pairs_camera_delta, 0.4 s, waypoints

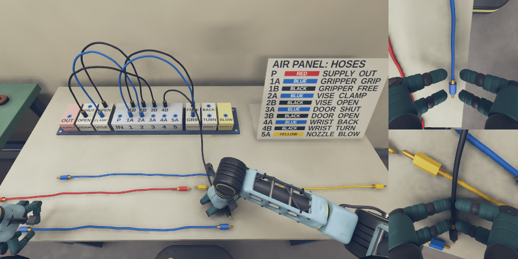R 83 237 626, 0 58 81, 87 -40 29, 5, tips 19 -11 109, 19 10 108, -19 11 109, -19 -11 109. L -468 285 550, 0 58 81, 1 81 -58, 15, tips 19 16 109, 19 -16 109, -19 -17 109, -19 16 109. Base. Head 0 54. Camera 643, 0 -58 -81

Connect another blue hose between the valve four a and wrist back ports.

R: position x=+0 y=-15 z=-22 rotation rx=-0.1 ry=-0.2 rz=-0.5 grip=+12 thumb thumb_x=+0 thumb_y=-6 thumb_z=+0 index index_x=+0 index_y=+6 index_z=+1 middle middle_x=+0 middle_y=+5 middle_z=+1 ring ring_x=+0 ring_y=-6 ring_z=+0 | L: position x=+0 y=+0 z=+0 grip=+1 thumb thumb_x=+0 thumb_y=+0 thumb_z=+0 index index_x=+0 index_y=+0 index_z=+0 middle middle_x=+0 middle_y=+0 middle_z=+0 ring ring_x=+0 ring_y=-1 ring_z=+0 | base forward=+0 left=+0 turn_left=+0.0
